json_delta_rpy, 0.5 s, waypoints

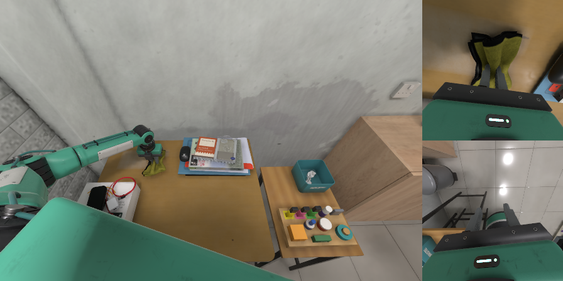R 376 -696 117, 1 1 -100, -89 -46 -1, 50. L 537 457 19, 1 0 -100, 32 -95 0, 12. Base. Head 17 49. Camera 128 19 778, 63 20 -75, 29 -96 0

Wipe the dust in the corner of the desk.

{"right": {"position": {"x": 0.1, "y": 0.6, "z": 0.4}, "rotation": {"roll": 0.0, "pitch": 0.1, "yaw": 0.0}}, "left": {"position": {"x": -44.8, "y": 126.1, "z": -7.1}, "rotation": {"roll": 0.5, "pitch": 0.7, "yaw": 0.0}, "grip": 0.06}, "base": {"forward": -0.1, "left": -0.1, "turn_left": 0.0}, "head": {"pan": -0.1, "tilt": 0.0}}
